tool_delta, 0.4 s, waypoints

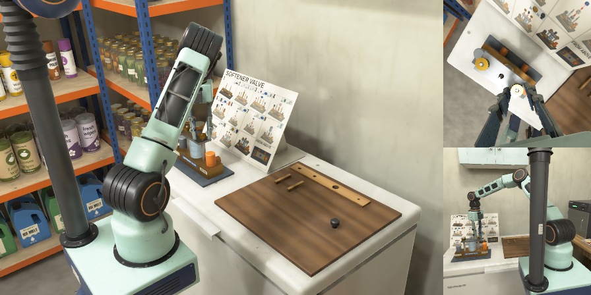R -109 622 1305, -1 100 0, 100 1 -2, 37. Base. Camera 784, -3 46 89, 100 7 0

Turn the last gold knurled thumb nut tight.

R500500500500500496500 B500500500
